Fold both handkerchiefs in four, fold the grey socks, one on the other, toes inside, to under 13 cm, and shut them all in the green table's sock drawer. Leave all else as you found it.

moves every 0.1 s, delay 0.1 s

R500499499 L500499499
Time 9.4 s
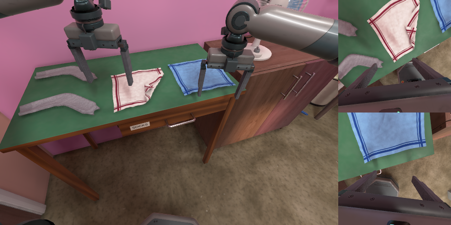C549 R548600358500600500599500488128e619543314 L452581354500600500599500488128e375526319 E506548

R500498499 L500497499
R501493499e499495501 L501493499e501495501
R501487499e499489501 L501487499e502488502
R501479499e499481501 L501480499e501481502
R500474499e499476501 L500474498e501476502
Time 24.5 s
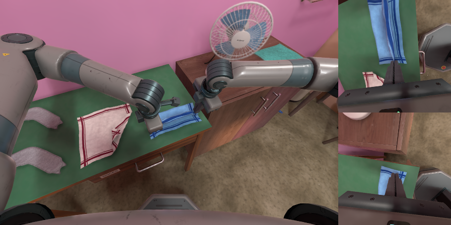C555 R532644350491597522536523410002e620567320 L481644329491597522537523410002e406562335 E500554

R502516494 L501516493
R502508495 L502508494
R502503493500500500512 L502503493500500500511
R503501493499500499500 L502500493499500499500
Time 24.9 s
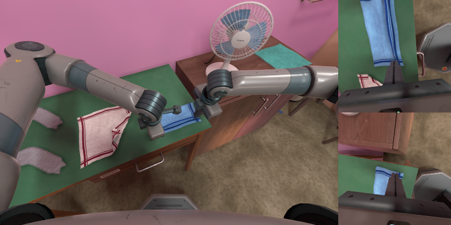C555 R533649348490597522537524410003e622572318 L482649327490597522537524410003e409567335 E500554

R502499492497500499508 L503499492497500498509
R503497491495500498500 L503498491495500498500
R503496489494500497500 L504496489494500497500
R504494488494500497500 L504494488494500497500
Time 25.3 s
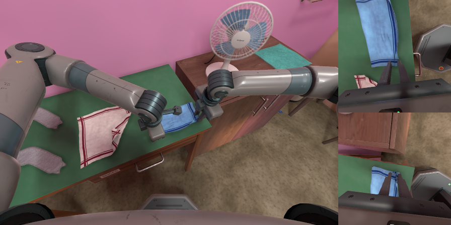C555 R534649345492598519537520409022e622571318 L483649324492598519537520409022e409568335 E500554

R504490487493500497500 L504490488493500497500
R502483488493498497500 L503484490493502497500
R498477488494494496504 L502477495493506498504
R487476486496482496500e484480514 L496476507494518499500
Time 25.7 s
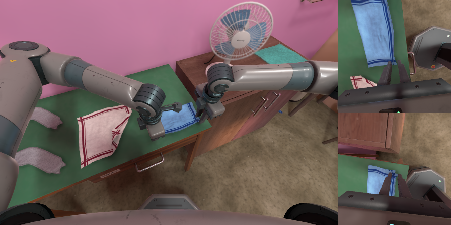C555 R535645341495599510539511409022e621569319 L484645321496599510536511407022e407566335 E500554

R476479482498470495504 L491479518494530499503
R468484481499462495500 L487484526495538499500
R464489482500459495503 L486489529496542499504
R463493483500458495500 L486493530498543499500
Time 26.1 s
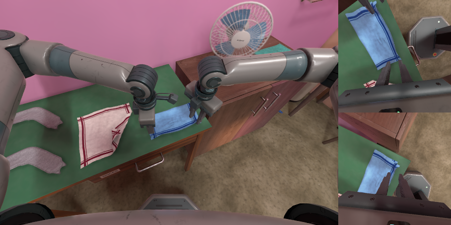C555 R527639336498600507569506428033e614562325 L482639327499600504502504400033e400558333 E500554

R463496485501457496504 L487496529498543498503e483490492
R462498486500457496500 L487498528499543498500e485490493
R462499487500457496503e456492517 L488499526499543498504
R461499488500457496500e453492515 L489499525500544497500
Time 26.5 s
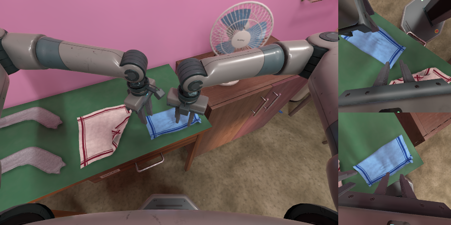C555 R514637331500600507596502473040e600559332 L477637338502600501451502413040e393553330 E500554

R460499489500458496503e452492513 L489499523500543497503
R456502490499461496500e450496512 L490502519500540497500e492504496
R453503491499466497500e447499510 L493503514500535498500
R451504493500477498500e449502508 L497505506500523498500
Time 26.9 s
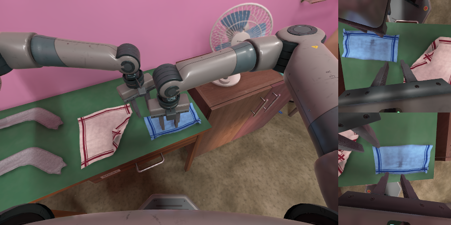C555 R499639327502600506597496524043e582558338 L474638346506600497415503448043e390553328 E500554

R455505494e452506504 L501505499500512499500
R465505495e464507502 L503505495
R477504496e479506501 L503503495
R489503498500500501500e490504500
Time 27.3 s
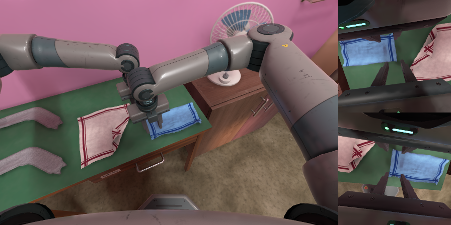C555 R484640326503600507592495538043e565558340 L474640346506600496408505462043e390554328 E500554

R496500499
L501499499
hold
hold
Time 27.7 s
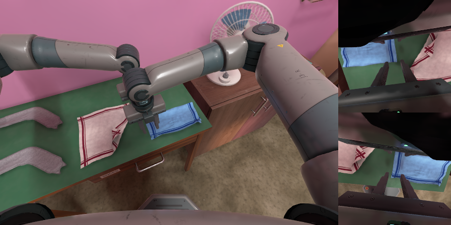C555 R482640326502600507592495538043e562559340 L474640346506600496408504462043e389554328 E500554

hold
hold
hold
R502500500
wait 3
